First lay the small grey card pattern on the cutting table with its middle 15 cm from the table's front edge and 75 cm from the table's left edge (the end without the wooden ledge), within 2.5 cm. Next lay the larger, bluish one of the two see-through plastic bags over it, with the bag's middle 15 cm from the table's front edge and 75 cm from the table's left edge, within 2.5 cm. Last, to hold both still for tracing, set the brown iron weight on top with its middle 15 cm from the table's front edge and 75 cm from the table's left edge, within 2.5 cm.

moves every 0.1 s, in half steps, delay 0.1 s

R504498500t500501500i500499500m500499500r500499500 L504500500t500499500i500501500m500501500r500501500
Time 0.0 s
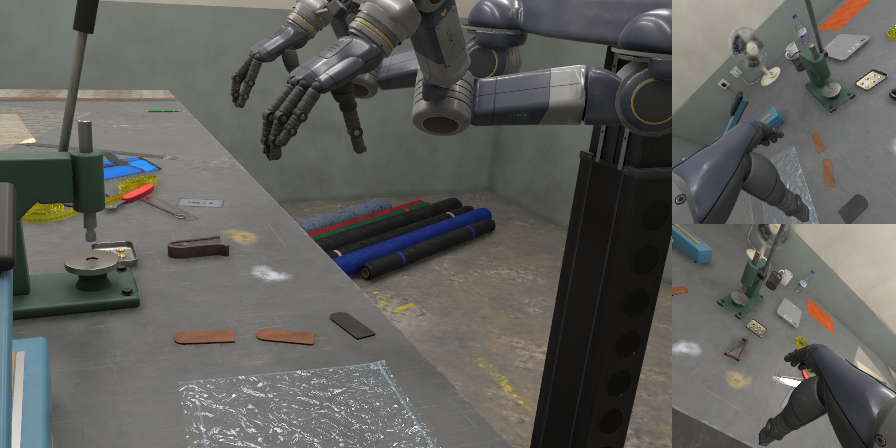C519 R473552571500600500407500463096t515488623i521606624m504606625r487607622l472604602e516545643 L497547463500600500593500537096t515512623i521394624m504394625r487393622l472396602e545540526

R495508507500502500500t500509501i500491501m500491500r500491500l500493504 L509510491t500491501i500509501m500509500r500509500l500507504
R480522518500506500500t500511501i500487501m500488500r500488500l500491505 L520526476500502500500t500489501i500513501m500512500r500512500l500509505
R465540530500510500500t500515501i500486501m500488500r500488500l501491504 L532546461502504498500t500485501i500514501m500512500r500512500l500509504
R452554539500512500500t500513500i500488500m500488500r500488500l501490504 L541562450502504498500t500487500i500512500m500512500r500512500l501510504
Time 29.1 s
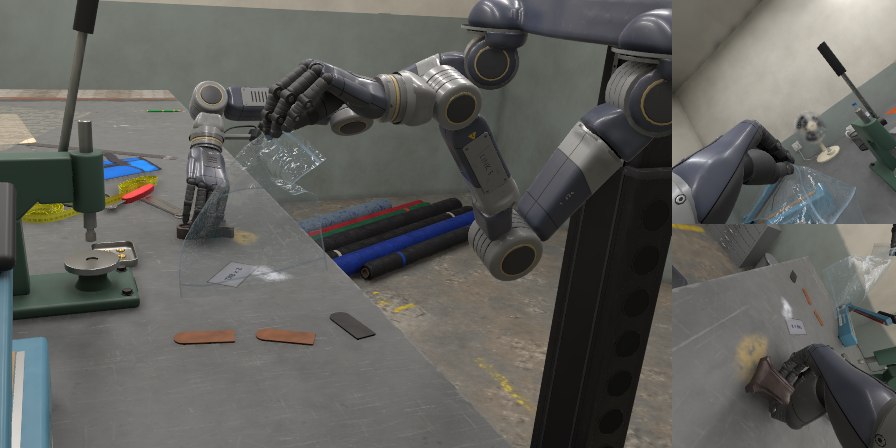C519 R445608555478597490541500409036t515520624i521572625m504572625r488568621l472567609e510561616 L483541459427562471557579522000t515458625i522449626m504450625r488453622l473451609e572591508

Rt500491500i500508500m500508500r500512500l500515500
Rt500494500
hold
hold
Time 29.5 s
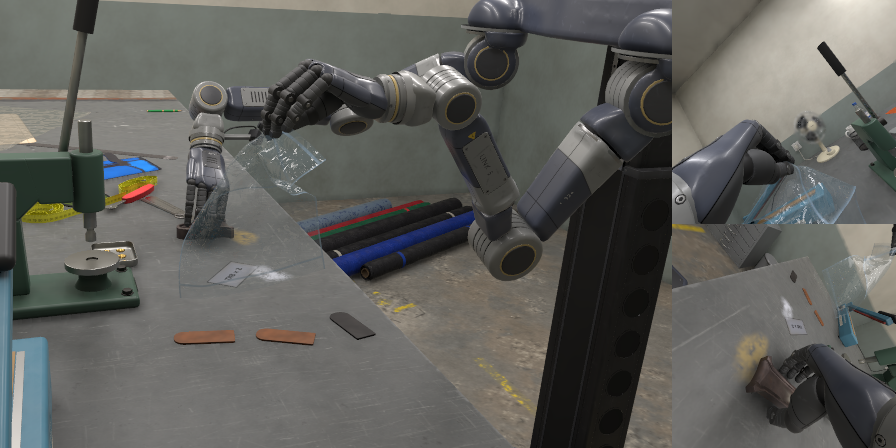C519 R445608555478597490542500409052t515513624i521580626m504580625r488580622l472582609e510561616 L483541459427562471557579522000t515458625i522449626m504450625r488453622l473451609e572591508

R502486500
R502468500500504500500t500501500e493482507
R507452491500510498500
R514440478501516494500
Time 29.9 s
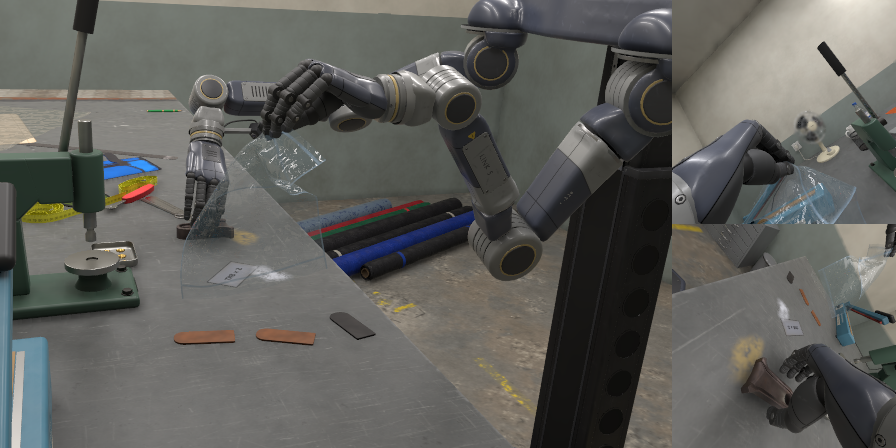C519 R445604555478597490539500408052t515513624i521580625m504580625r488581621l472583609e510559617 L483541459427562471557579522000t515458625i522449626m504450625r488453622l473451609e572591508

R522450458501522492500
R532476434501528490500
R540496420501532488500
R542502415499532488500e500512480
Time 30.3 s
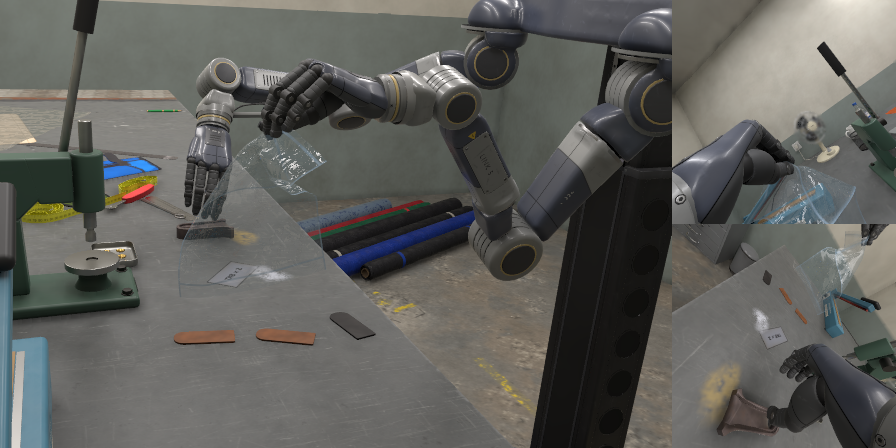C519 R451596544484599495522498402052t515513624i521580625m504580625r488581621l472583609e510558617 L483541459427562471557579522000t515458625i522449626m504450625r488453622l473451609e573591508

R542502417499532490500e498506478
R542502417501532490500
R542504417499532488500
R542506419499534488500
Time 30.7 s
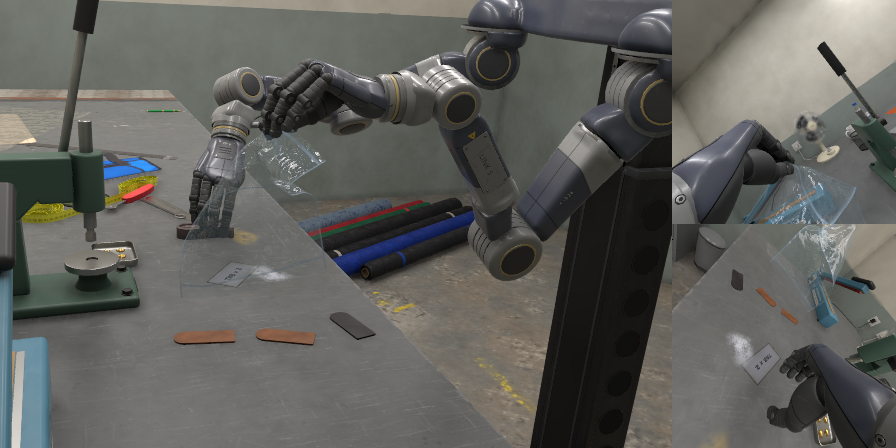C519 R459597525491600498497498400052t515513624i521580625m504580625r488581621l472583609e509560612 L483541459427562471557579522000t515458625i522449626m504450625r488453622l473451609e572591508

R536518434499530490500
R524536457499524492500
R512546479499516494500e505512485
R503542494500510496500
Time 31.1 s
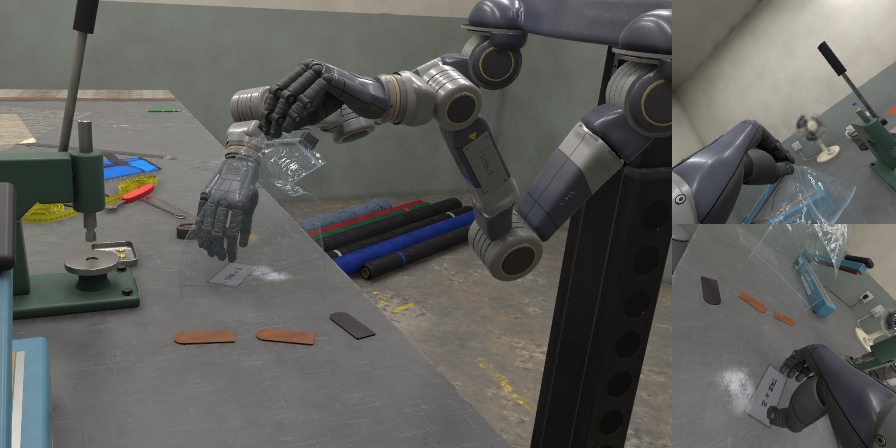C519 R466603513499600499477499403052t515514624i521580625m504580625r488581621l472583609e510563605 L483541459427562471557579522000t515458625i522449626m504450625r488453622l473451609e572591508

R502530500
R502522502
R502514502
hold
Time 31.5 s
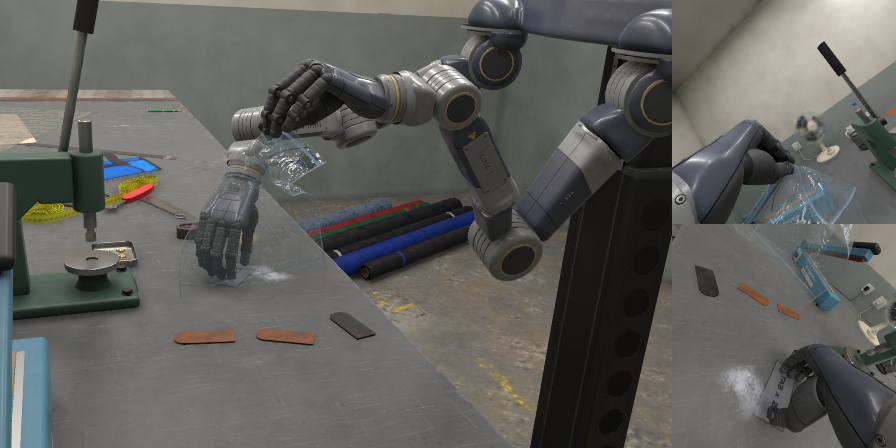C519 R466610512500600499474499404052t515513624i521580625m504580625r488581621l472583609e511565604 L483541459427562471557579522000t515458625i522449626m504450625r488453622l473451609e572591508

hold
hold
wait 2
R514502499
R526502495t500500501
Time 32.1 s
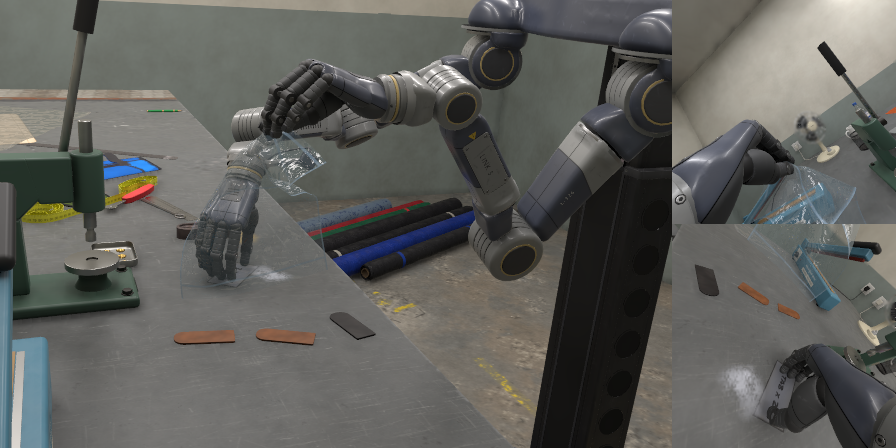C519 R466610512500600499474499404052t515513624i521580625m504580625r488581621l472583609e511565604 L483541459427562471557579522000t515458625i522449626m504450625r488453622l473451609e572591508

R533502493
R535502492
R536504494t502500500
R530504495
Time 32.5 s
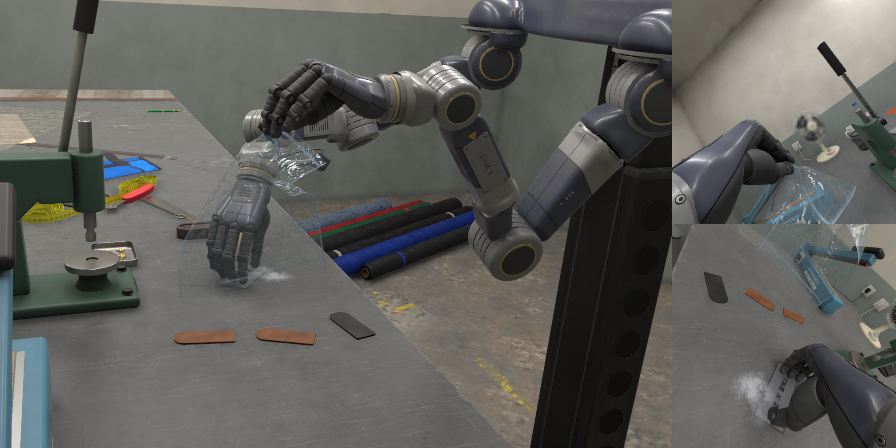C519 R472610511499600499474499404052t513513625i521580625m504580625r488581621l472583609e512567605 L483541459427562471557579522000t515458625i522449626m504450625r488453622l473451609e572591508

R520504498t503500500
Rt504501500
hold
hold
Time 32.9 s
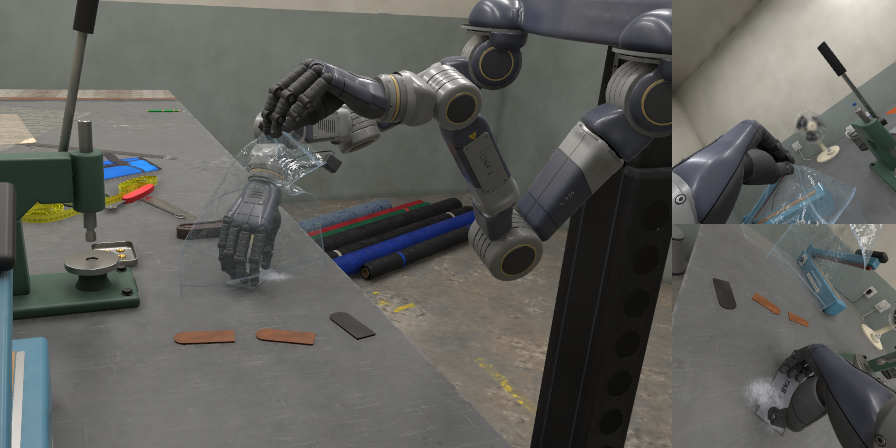C519 R475610510499600499474499404052t514513624i521580625m504580625r488581621l472583609e513568606 L483541459427562471557579522000t515458625i522449626m504450625r488453622l473451609e572591508

R504480502500496500500t504495500i500505500m500505500r500505500l500505500
R502454504500492502500t503494500
R490438517498482504500t500495500
R478442538499472506500t498498500e486468518 L502498502
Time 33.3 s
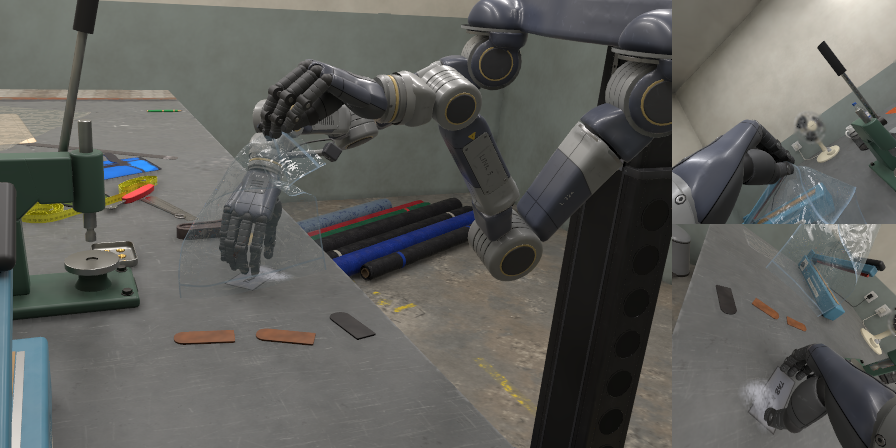C519 R475604511498600499478499402060t517509624i521584626m504584625r488585622l472588609e512566606 L483541459427562471557579522000t515458625i522449626m504450625r488453622l473451609e572591508

R460462562501468506500e491474527 L499498508
R448482582501470506500e497486528 L492500519
R443492588501472506500e499488526 L481500534
R443492588501472506500e496482521 L473498547
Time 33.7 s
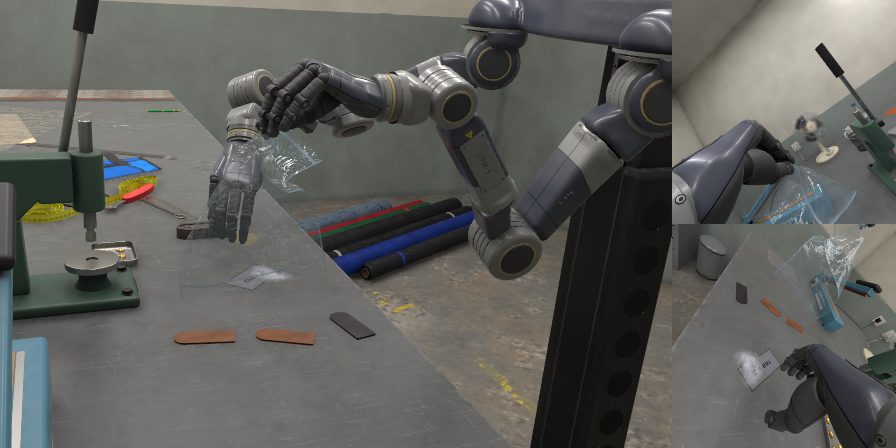C519 R465597525494600498501498400062t516508624i521585625m504585625r488586621l472588609e510561612 L481541462427562471557579523000t515458625i522449626m504450625r488453622l473451609e572591509

R442492586501472506500e493478511 L464498562
R442492586501472506500e490474503 L457498575
R446494584501472506500e487468495 L454498581
R452498577501472506500e485464487 L454498581
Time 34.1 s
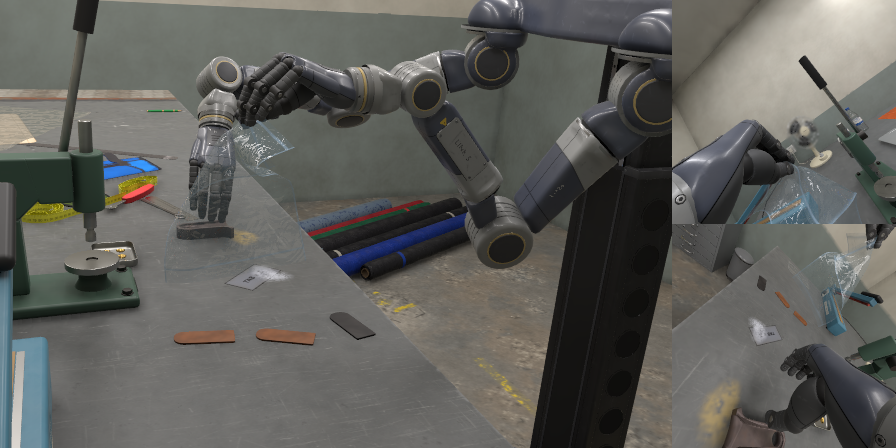C519 R452595545490599496522499403062t516508624i521585625m504585625r488586621l472588609e509557616 L472541476427562471557579522000t515458625i522449626m504450625r488453622l473451609e571590516

R467512554501476506500 L456498579
R483524528501480506500 L457500573
R495518511502488504500 L464498562
L471498551
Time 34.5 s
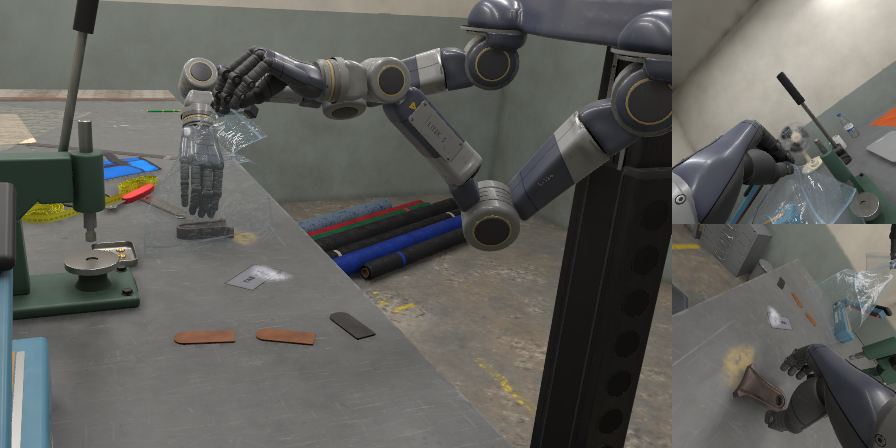C519 R445599555488599494539499408062t516508624i521585625m504585625r488586621l472588609e506552613 L462541493427562471557579522000t515458625i522449626m504450625r488453622l473451609e569586524

L478498542
L483498534
L490498521
L495498511
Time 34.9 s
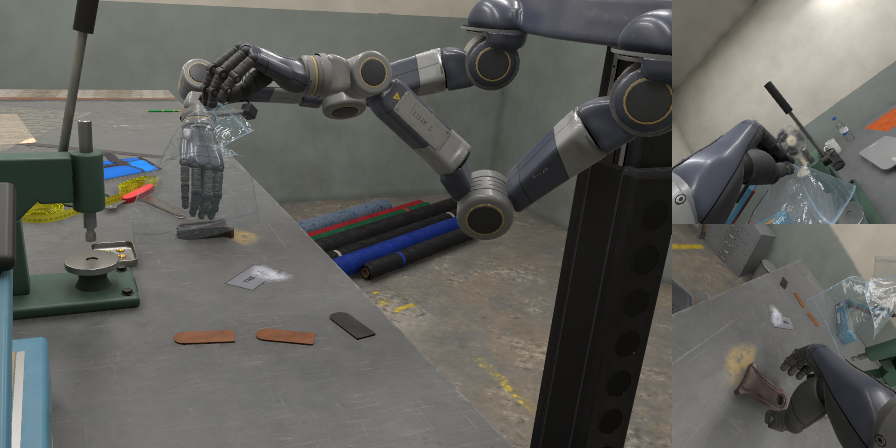C519 R445599555487599495539500408062t516508624i521585625m504585625r488586621l472588609e506552612 L456541502427562471557579522000t515458625i522449626m504450625r488453622l473451609e568582529

hold
L502500500
hold
hold
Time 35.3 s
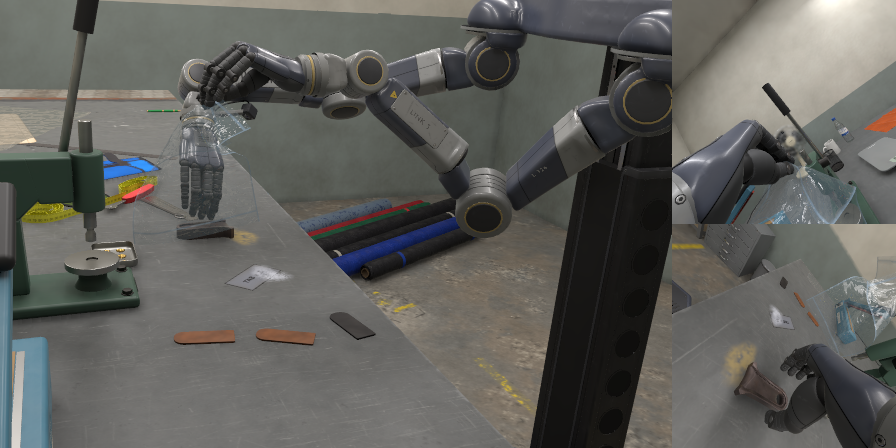C519 R445599555487599495539500408062t516508624i521585625m504585625r488586621l472588609e506552612 L456541503427562471557579522000t515458625i522449626m504450625r488453622l473451609e567582529

hold
hold
L504498498
hold
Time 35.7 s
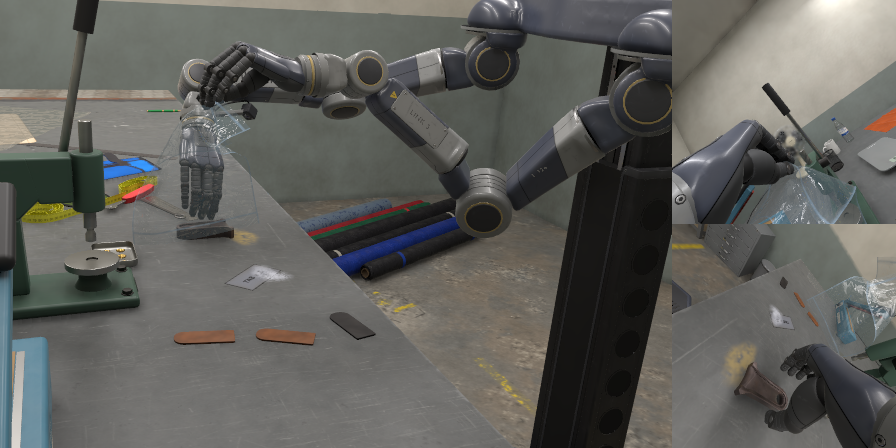C519 R445599555487599495539500408062t516508624i521585625m504585625r488586621l472588609e506552612 L456541504427562471557579522000t515458625i522449626m504450625r488453622l473451609e567582529

hold
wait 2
L504498498502500498500
L502498498505500489500
L502498498508500481500
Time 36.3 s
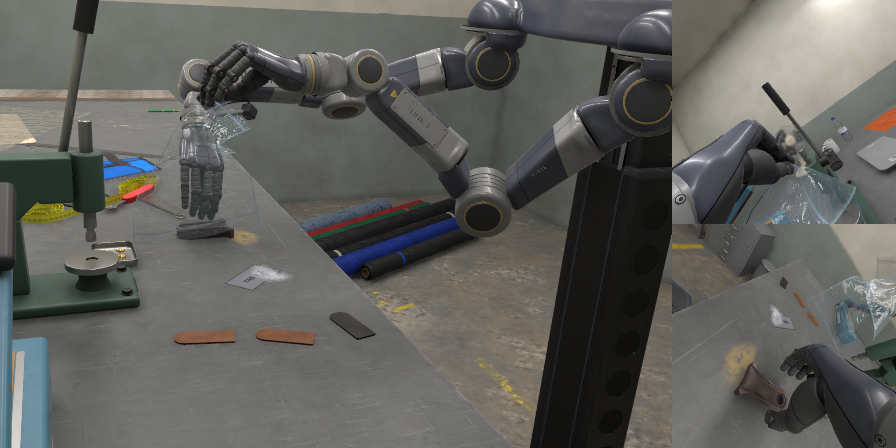C519 R445599555487599495539500408062t516508624i521585625m504585625r488586621l472588609e506552612 L456541503428563472559577523000t515458625i522449626m504450625r488453622l473451609e567582529

L502496498509500473500
L502496500511500469500
L502496500513500469500
L502498498513500469500
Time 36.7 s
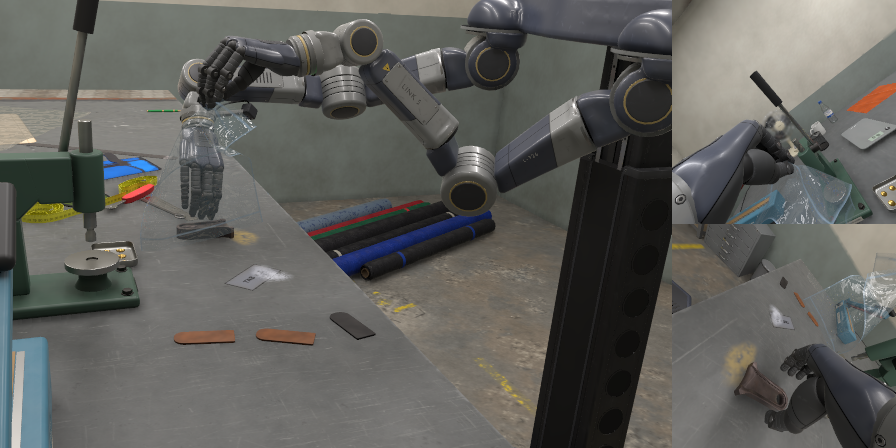C519 R445599555487599495539500408062t516508624i521585625m504585625r488586621l472588609e506552612 L456542504443579477573562529000t515458625i522449626m504450625r488453622l473451609e561573532

L502496496513500469500
L502498498513500471500e468436503
L502498498513500471500
L502498500511500469500
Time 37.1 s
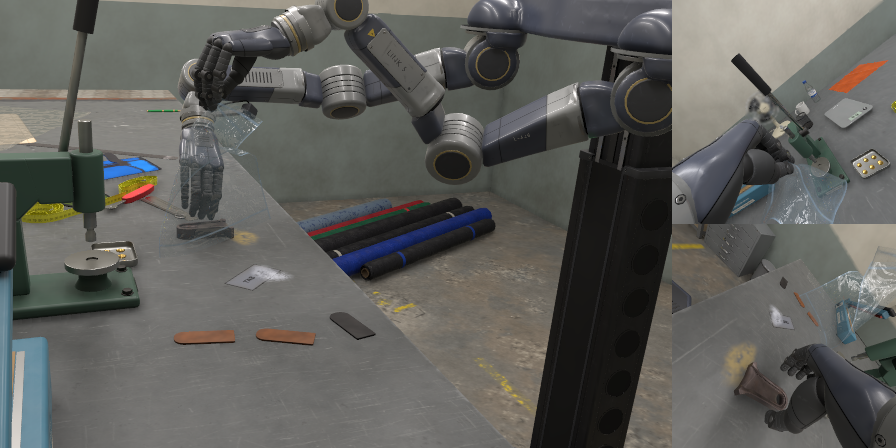C519 R445599555487599495539500408062t516508624i521585625m504585625r488586621l472588609e506552612 L456542504463592486586539534000t514458625i522449626m504450625r488453622l473451609e553560533

L502498496511500469500
L502498498513500471500
L502498498511500473500
L502498498508500479500
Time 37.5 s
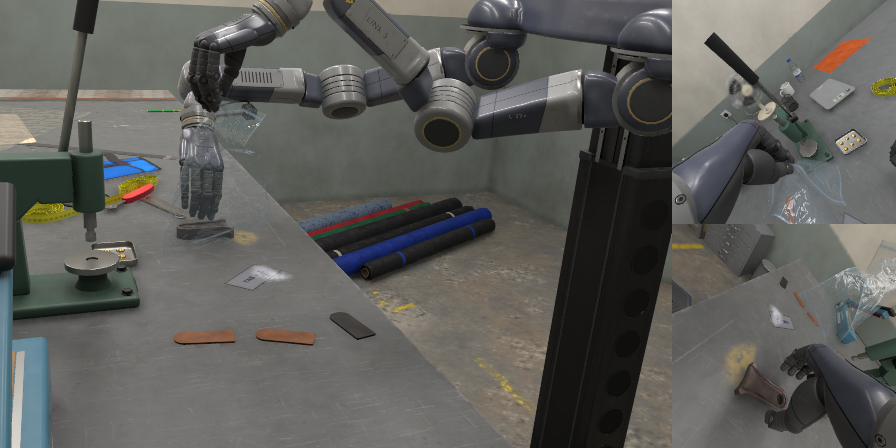C519 R445599555487599495539500408062t516508624i521585625m504585625r488586621l472588609e506552612 L457542504486599495592515536000t514458625i522449626m504450625r488453622l473451609e547546530

L504498498505500489500
hold
L504498500500500500500
hold
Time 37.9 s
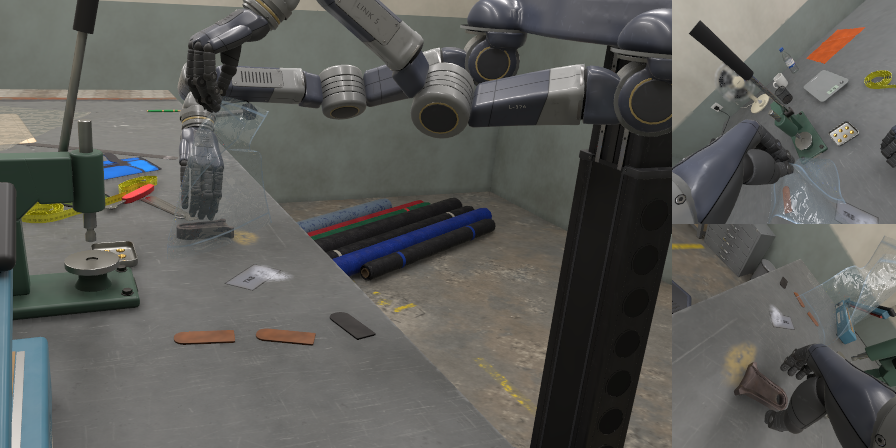C519 R445599555487599495539500408062t516508624i521585625m504585625r488586621l472588609e506552612 L457542504493600498593507536000t514458625i522449626m504450625r488453622l473451609e545540527

hold
hold
hold
hold
hold
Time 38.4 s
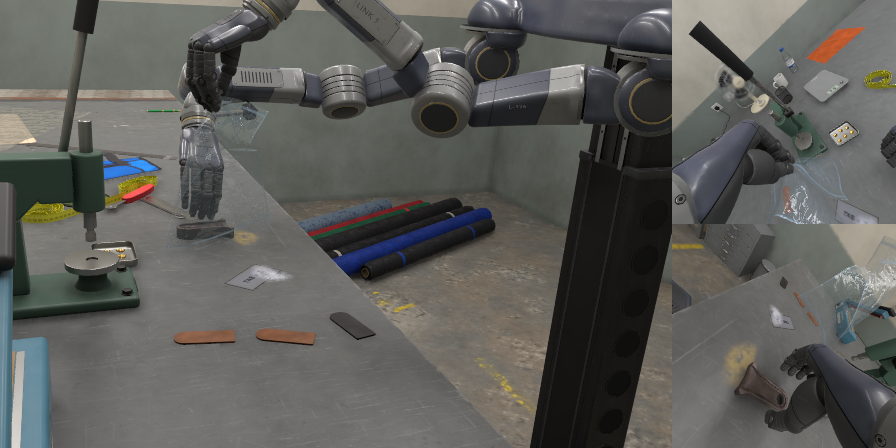C519 R445599555487599495539500408062t516508624i521585625m504585625r488586621l472588609e506552612 L457542504494600497593507536000t514458625i522449626m504450625r488453622l473451609e545540527

hold
hold
hold
hold
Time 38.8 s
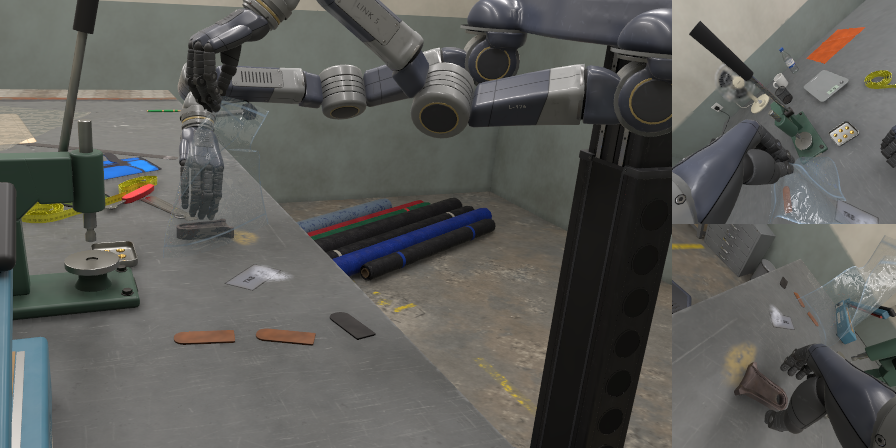C519 R445599555487599495539500408062t516508624i521585625m504585625r488586621l472588609e506552612 L457542504493600497593507536000t514458625i522449626m504450625r488453622l473451609e545540527

hold
L502500500500508500500
L500502500500518500500
L498504498500526502500
L498504498500532502500
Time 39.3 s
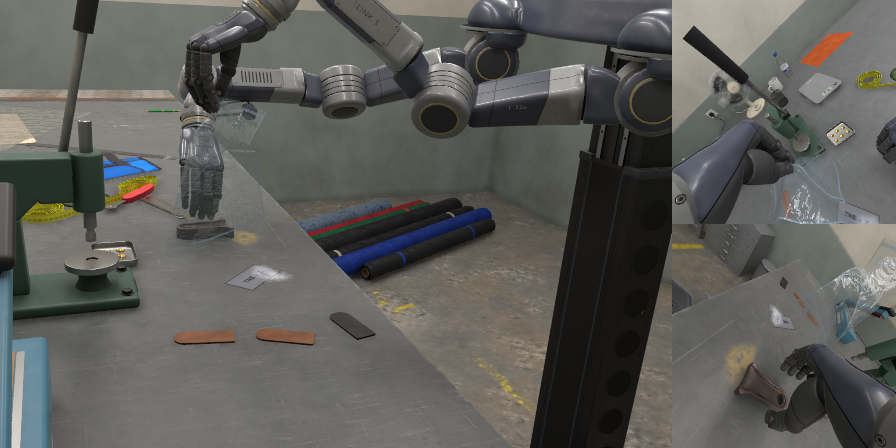C519 R445599555487599495539500408062t516508624i521585625m504585625r488586621l472588609e506552612 L456543504493600498596507528000t514458625i522449626m504450625r488453622l473451609e545540527

L498504498500534502500t502486495
L498504498500534502500
L498504500502534502500
L498504500502534502500
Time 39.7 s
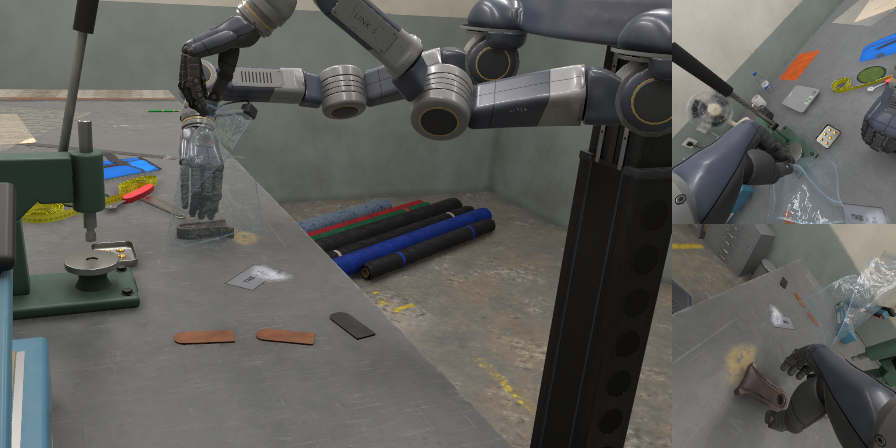C519 R445599555487599495539500408062t516508624i521585625m504585625r488586621l472588609e506552612 L455544504492600500600508502000t514457625i522449626m504449625r488453622l473451609e544540524

L500506500500532502500
L500508500500532504500e494490484
L498508500500534504500
L498508502500534502500
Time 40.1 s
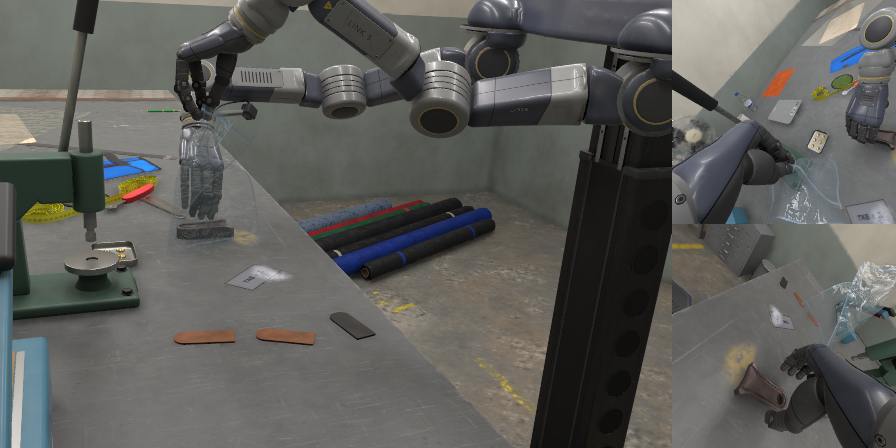C519 R445599555487599495539500408062t516508624i521585625m504585625r488586621l472588609e506552612 L454546505490599503597510477000t513457625i522450626m504449625r488453622l473451609e543539521

L502512500502532502500
L502516500502532504500
L508528501503528508500
L515540505505520512500
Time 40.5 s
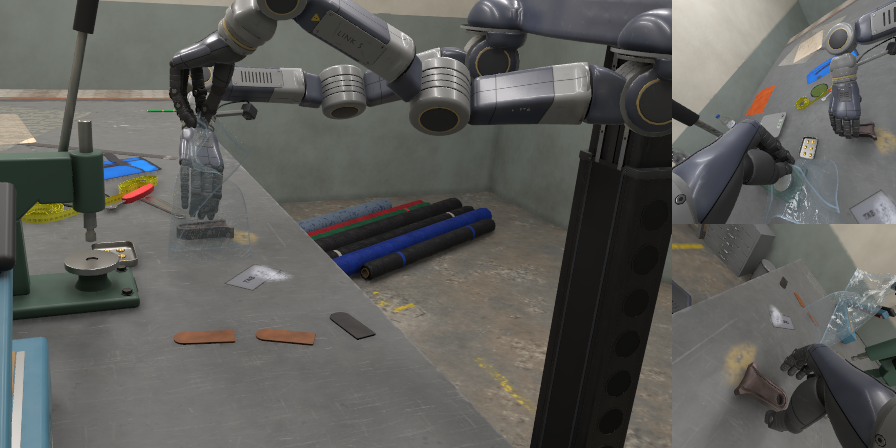C519 R445599555487599495539500408062t516508624i521585625m504585625r488586621l472588609e506552612 L453549505489599506588512453000t513457625i522450626m504449625r488453622l473451609e542537515

L523554508507506513500
L531562509507492513500
L537560510508482515500e538582558
L539552510508474515500
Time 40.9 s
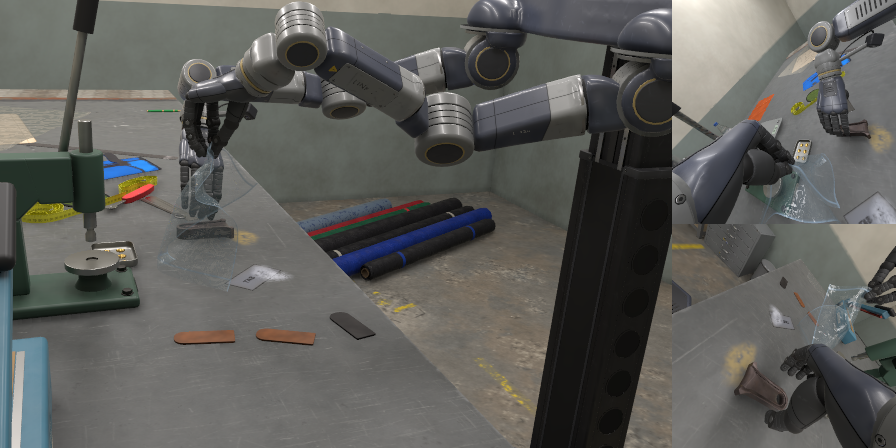C519 R445599555487599495539500408062t516508624i521585625m504585625r488586621l472588609e506552612 L458562507479597511585524453000t513457625i522450625m504449625r488453622l473451609e546551521

L539544508506470516500
L539538508503470514500
L537534508503470512500
L537532508503470512500
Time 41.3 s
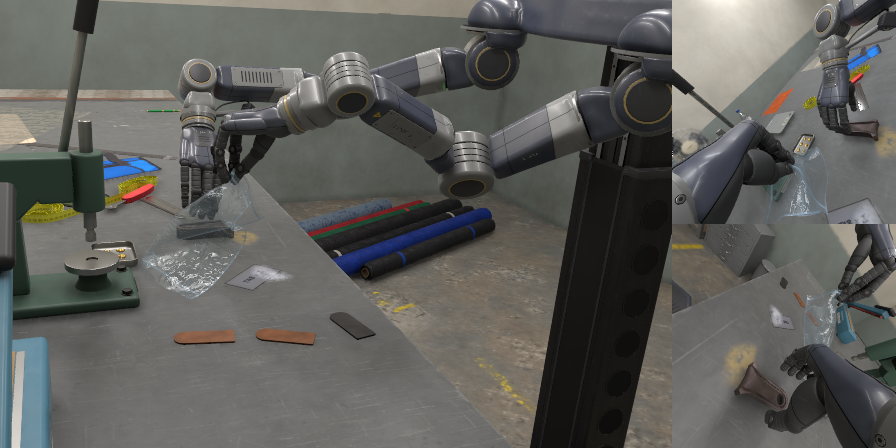C519 R445599555487599495539500408062t516508624i521585625m504585625r488586621l472588609e506552612 L466571510465593509590536474000t513458625i522450625m504449625r488453622l473451609e558568534

L537532510503468512500
L537530510503468512500e574546535
L537528510501468512500e575538531
L537526510499468510500e575534525
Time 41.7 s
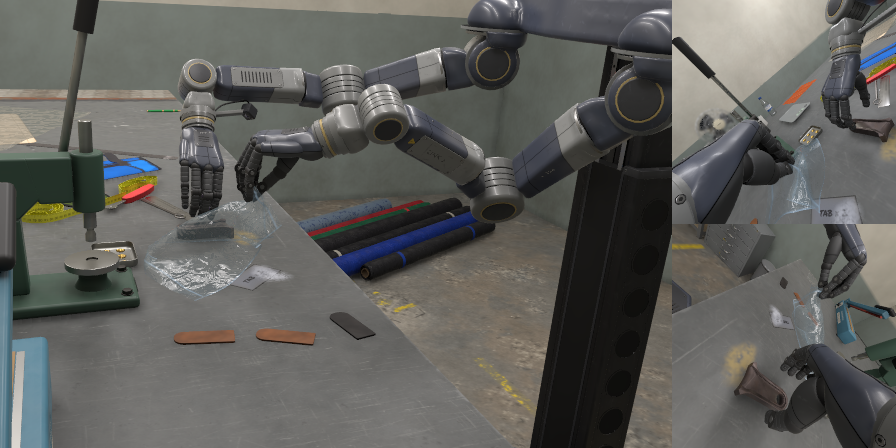C519 R445599555487599495539500408062t516508624i521585625m504585625r488586621l472588609e506552612 L473578511455590501590545497000t513458625i522450626m504449625r488453622l473451609e574580542

L537526510499468510500e573528523
L535526511499468508500
L535524511499468508500
L535522511497468508500
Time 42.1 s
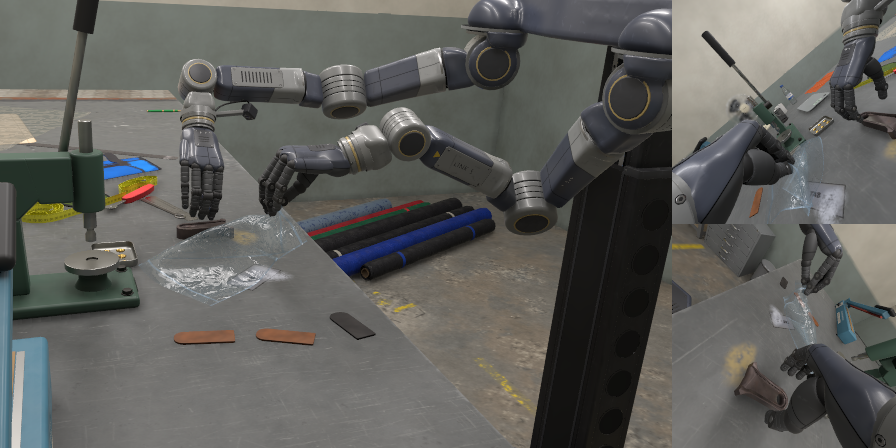C519 R445599555487599495539500408062t516508624i521585625m504585625r488586621l472588609e506552612 L480584514450586489584551518000t514458625i522450626m504449625r488453622l473451609e591586548

L531520511497472508500
L525514510499478506500
L514508503500488502500
hold
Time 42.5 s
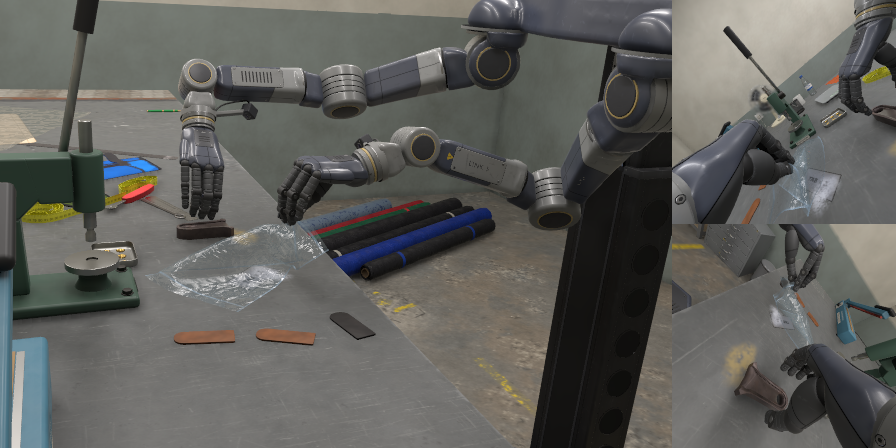C519 R445599555487599495539500408062t516508624i521585625m504585625r488586621l472588609e506552612 L486588516448583478576556532000t514458625i522450626m504449625r488453622l473451609e604586554

L502500498
hold
hold
L504500504507488505500
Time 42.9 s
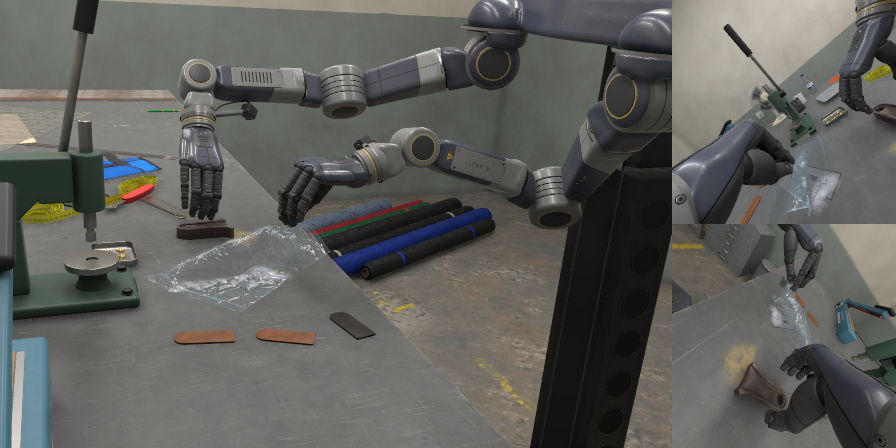C519 R445599555487599495539500408062t516508624i521585625m504585625r488586621l472588609e506552612 L486588515449583478576556533000t514458625i522450626m504449625r488453622l473451609e604585554

L505500508515478509500
L503500512517474510500
L503502512519472512500
L505502512519472512500
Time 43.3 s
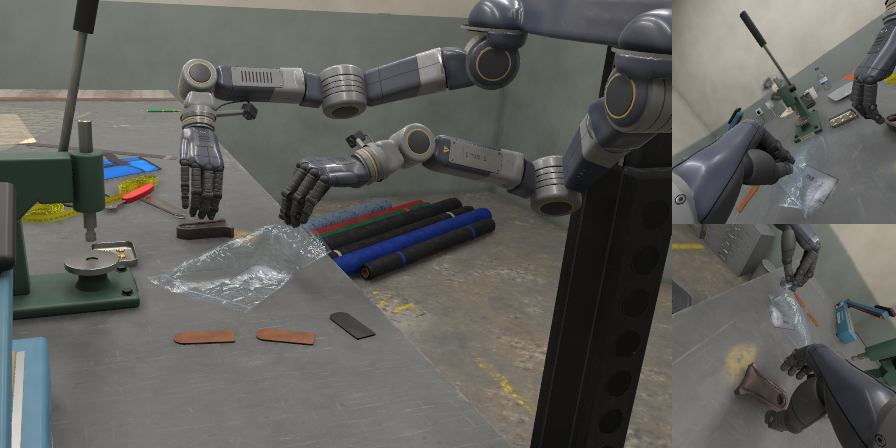C519 R445599555487599495539500408062t516508624i521585625m504585625r488586621l472588609e506552612 L486588517447582478566556550000t514458625i522450626m504450625r488453622l473451609e605581559

L505500510519470512500
L505500510520470514500e492494503
L505500510520470514500
L505500512519470512500
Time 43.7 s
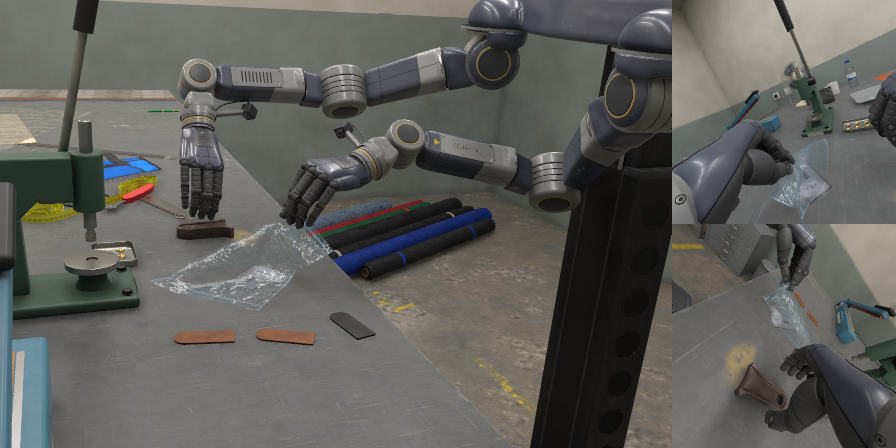C519 R445599555487599495539500408062t516508624i521585625m504585625r488586621l472588609e506552612 L487589520444580478547553571000t514458625i522450626m504450625r488453622l473451609e605580560

L505502512519472512500
L503502510521472512500
L503502510521472512500
L505500510517474512500
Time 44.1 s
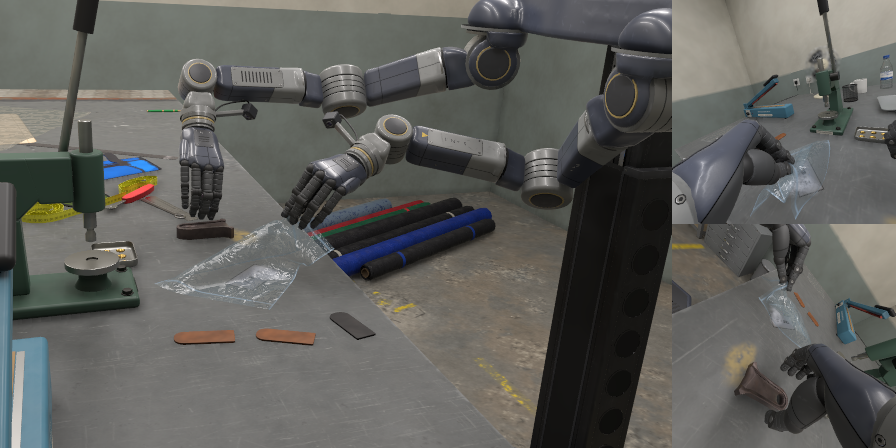C519 R445599555487599495539500408062t516508624i521585625m504585625r488586621l472588609e506552612 L487589522442578477525544586000t514458625i522450626m504450625r488453622l473451609e602578561

L505500508515478509500
L503500506509488505500
L502498502502496502500
hold
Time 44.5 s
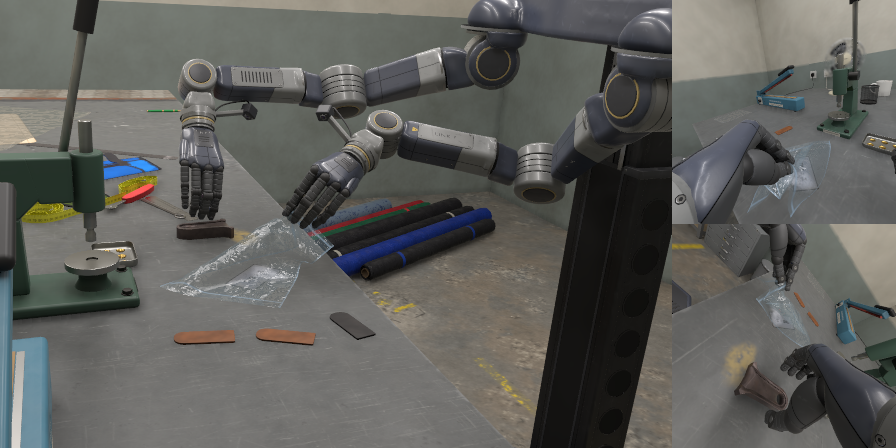C519 R445599555487599495539500408062t516508624i521585625m504585625r488586621l472588609e506552612 L487590524440577476511537592000t514458625i522450626m504450625r488453622l473451609e599576561

hold
L504500498
hold
hold
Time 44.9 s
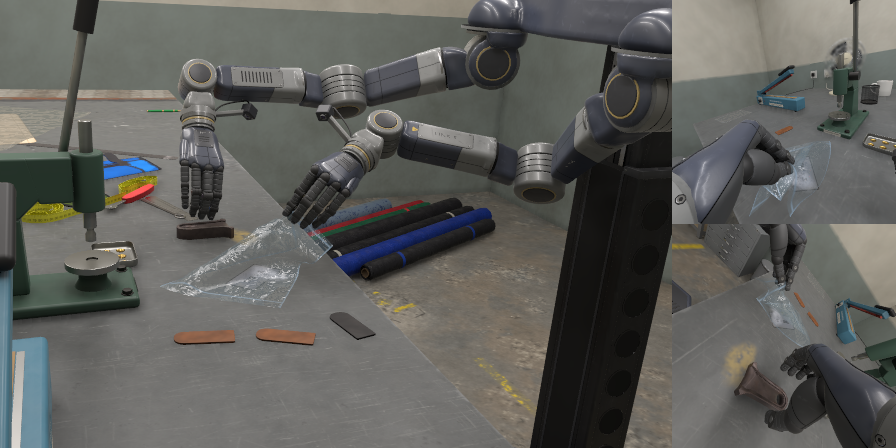C519 R445599555487599495539500408062t516508624i521585625m504585625r488586621l472588609e506552612 L487589524440577476511537592000t514458625i522450626m504450625r488453622l473451609e599576561

hold
hold
hold
hold
L507500491494510499500e514508499
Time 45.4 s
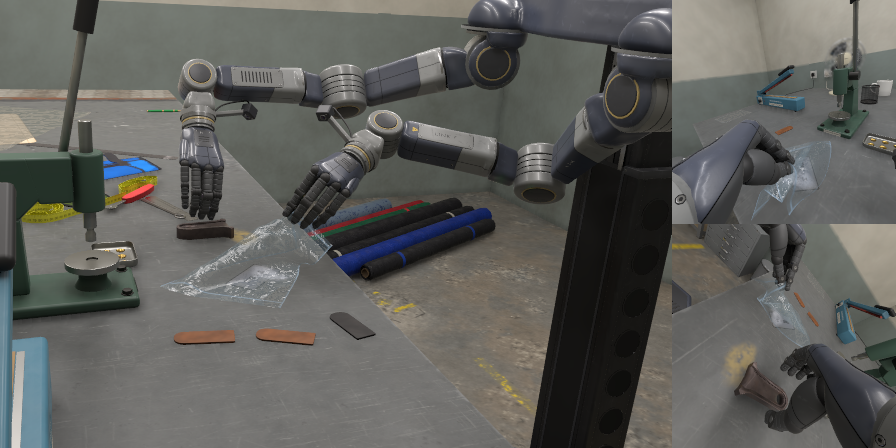C519 R445599555487599495539500408062t516508624i521585625m504585625r488586621l472588609e506552612 L487590524440577476511537592000t514458625i522450626m504450625r488453622l473451609e599576561

L514500482486520497500e529520491
L520500478481524496500
L520498478479526496500
L520498476478528496500
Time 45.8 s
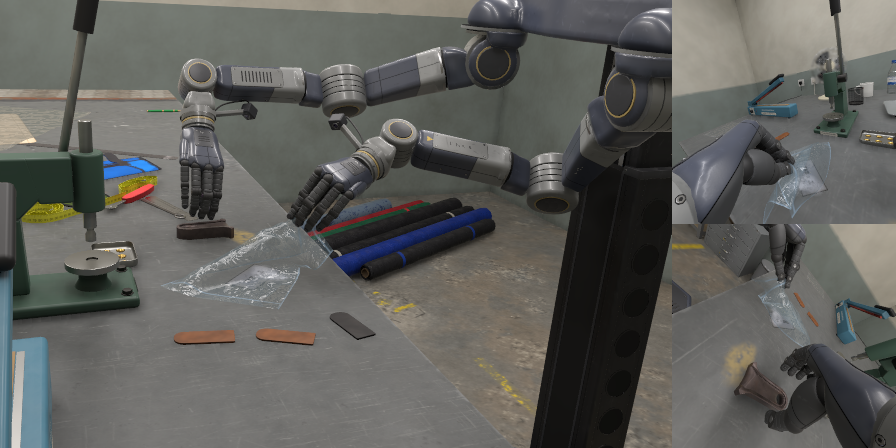C519 R445599555487599495539500408062t516508624i521585625m504585625r488586621l472588609e506552612 L490590521439576477525546585000t514458625i522450626m504450625r488453622l473451609e604580560

L520500476477526494500
L518500478479526494500e532522481
L518500478479528496500e530520481
L520498476479526496500e529526469
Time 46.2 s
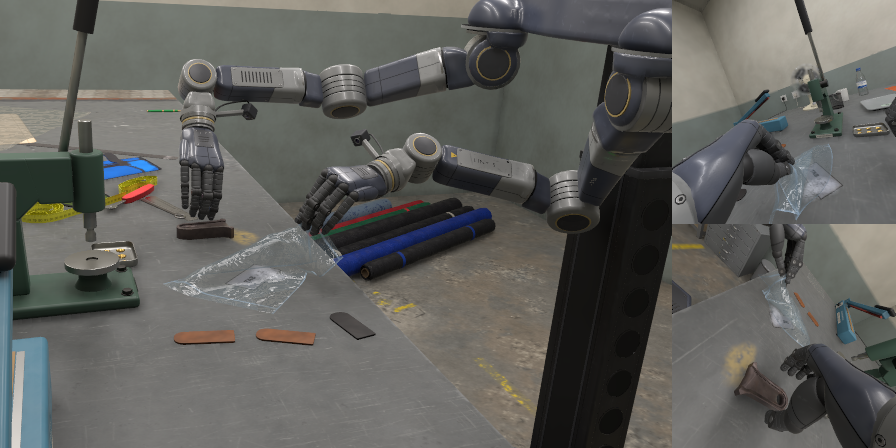C519 R445599555487599495539500408062t516508624i521585625m504585625r488586621l472588609e506552612 L493590516437574477544558569000t513458625i522450625m504449625r488453622l473451609e613587554

L519496474478526496500e523552429
L519498474478526496500e516576376
L520500476479526494500e511570354
L518502476479528494500e510548358
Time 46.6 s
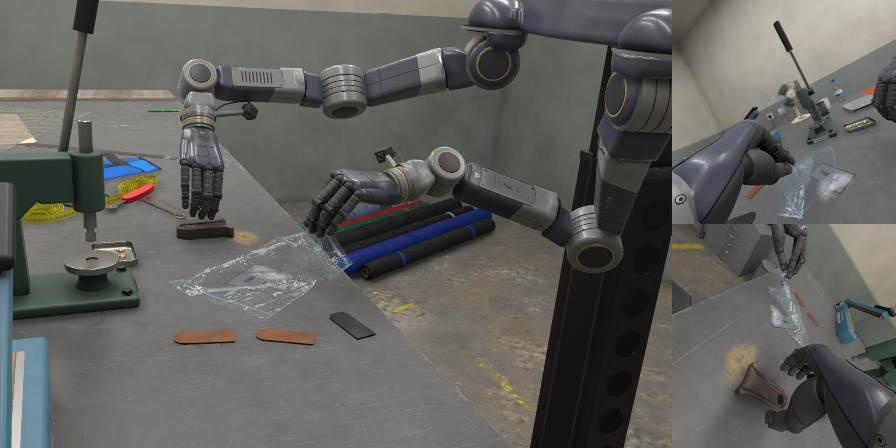C519 R445599555487599495539500408062t516508624i521585625m504585625r488586621l472588609e506552612 L497589510435572478557567548000t513458625i522451625m504449625r488453622l473451609e619598538

L518502478479528494500e509530368
L518500482481524494500e508516383
L516498484483520496500
L511500489492512497500
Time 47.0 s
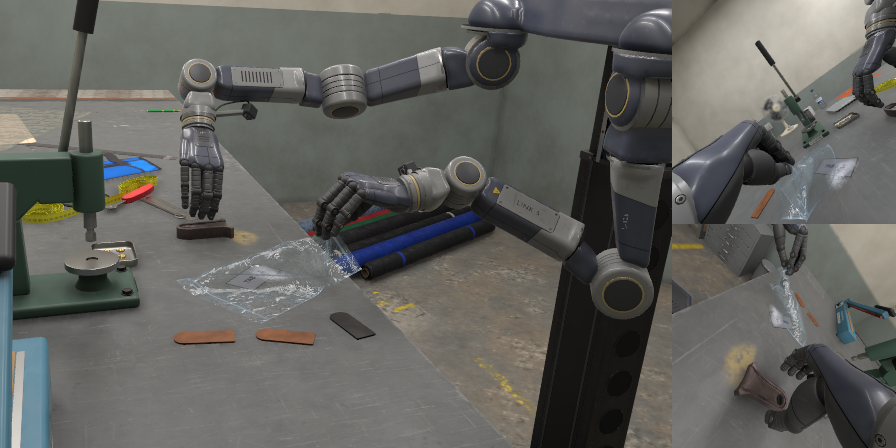C519 R445599555487599495539500408062t516508624i521585625m504585625r488586621l472588609e506552612 L500589506434572479568569525000t512458625i521451625m504449625r488453622l473451609e621605508

hold
hold
hold
hold
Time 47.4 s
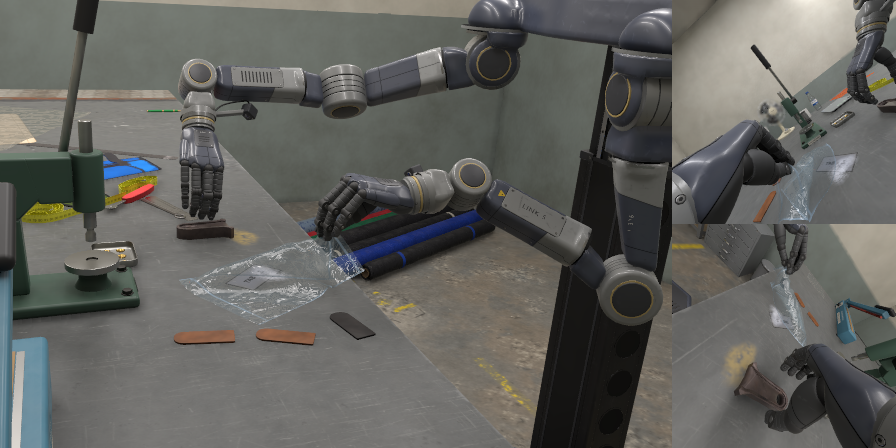C519 R445599555487599495539500408062t516508624i521585625m504585625r488586621l472588609e506552612 L501589505434572480569569521000t512458625i521451625m504449625r488453622l473451609e621605502

R506492477498498504500
R509486455499496508500 L504500500
R513480432499492510500
R518478416499490512500
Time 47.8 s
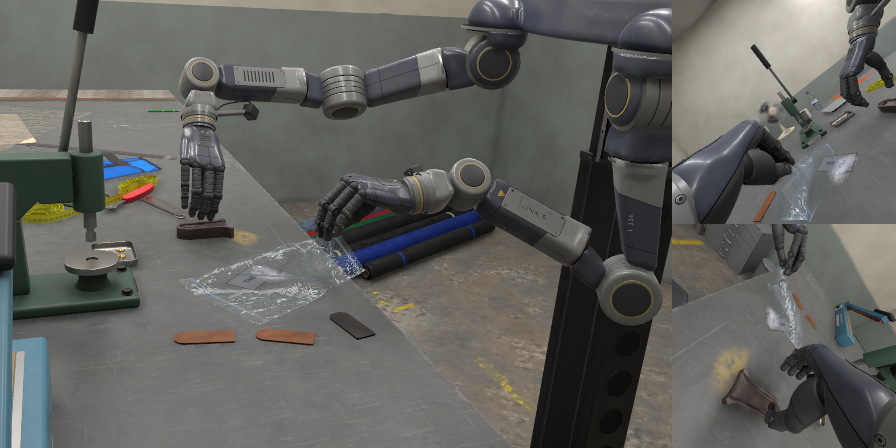C519 R445597548484598494541501409062t516508624i521585625m504585625r488586621l472588609e506552611 L501589505434572480569569521000t512458625i521451625m504449625r488453622l473451609e621605502

R523480407497492512500
R529486405497494512500e498498464
R535492406499496510500e498496462
R537496408499496508500e500498456
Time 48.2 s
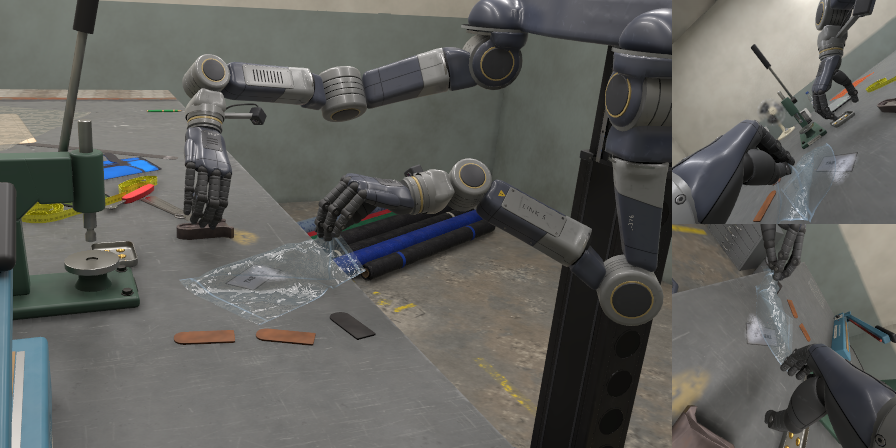C519 R450594528475597492546504411062t516508624i521585625m504585625r488586621l472588609e506552603 L501589505434572480569569521000t512458625i521451625m504449625r488453622l473451609e621605502

R537500408497496506500
R539500408497496506500
R539500410499496506500
R539502412499496506500
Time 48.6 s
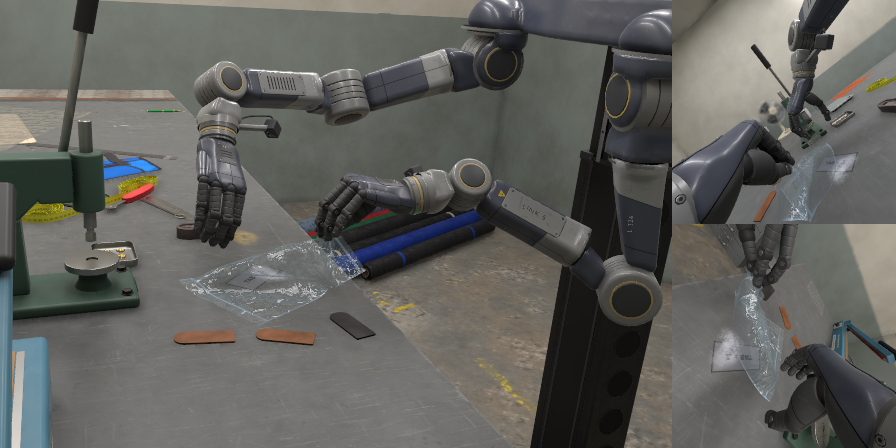C519 R458594507471595490549505413062t516508624i521585625m504585625r488586621l472588609e506552593 L501589505434572480569569521000t512458625i521451625m504449625r488453622l473451609e621606502

R534514420499498506500
R527528433499498506500e515500450
R516542462e513508469
R507548487e512518483
